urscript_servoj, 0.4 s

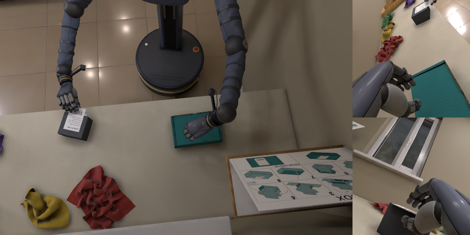R joints 17 43 -22 65 2 41 54, 642 -357 78, 78 48 -40, 42 7 91, 25, tips 15 27 124, 21 67 125, 4 67 126, -13 68 122, -27 70 109. L joints 70 23 -40 46 77 -83 -55, 697 206 163, -1 0 -100, -40 91 0, 28, tips 15 -25 124, 21 -68 126, 4 -68 126, -13 -69 122, -28 -71 109. Torso joints 709. Base. Camera 937 152 1279, -24 -3 -97, -11 99 0
servoj([0.2946, 0.7441, -0.3804, 1.1261, 0.0328, 0.7137, 0.9367]) # right
rq_move(188) # right
set_thumb([0.015, 0.027, 0.124]) # right
set_index([0.021, 0.067, 0.125]) # right
set_middle([0.004, 0.067, 0.126]) # right
set_ring([-0.013, 0.068, 0.122]) # right
set_little([-0.027, 0.070, 0.109]) # right
servoj([1.2249, 0.3958, -0.6945, 0.7951, 1.3441, -1.4472, -0.9650]) # left
rq_move(181) # left
set_thumb([0.015, -0.025, 0.124]) # left
set_index([0.021, -0.068, 0.126]) # left
set_middle([0.004, -0.068, 0.126]) # left
set_ring([-0.013, -0.069, 0.122]) # left
set_little([-0.028, -0.071, 0.109]) # left
set_torso([0.709])
set_base([0.000, 0.000, 0.0000])

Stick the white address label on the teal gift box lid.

servoj([0.2924, 0.7453, -0.3795, 1.1289, 0.0335, 0.7103, 0.9360]) # right
rq_move(214) # right
set_thumb([0.015, 0.032, 0.124]) # right
set_index([0.021, 0.062, 0.125]) # right
set_middle([0.004, 0.061, 0.126]) # right
set_ring([-0.013, 0.062, 0.122]) # right
set_little([-0.027, 0.065, 0.109]) # right
set_middle([0.004, -0.068, 0.125]) # left
set_base([0.000, 0.000, -0.0001])
